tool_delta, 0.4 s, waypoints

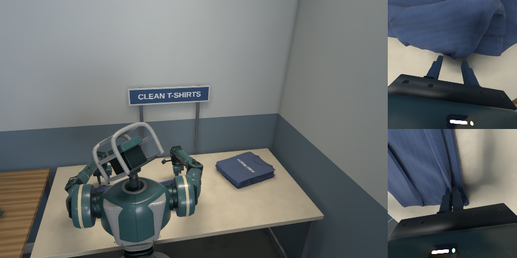R -69 1211 1581, 3 97 -23, -14 23 96, 4. L -533 1207 1546, -1 99 11, -99 0 -15, 45. Base. Camera 2045, 2 46 89, 100 -3 0

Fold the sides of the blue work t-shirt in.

R500500500500500500498 L503501517500500500500 B500500500
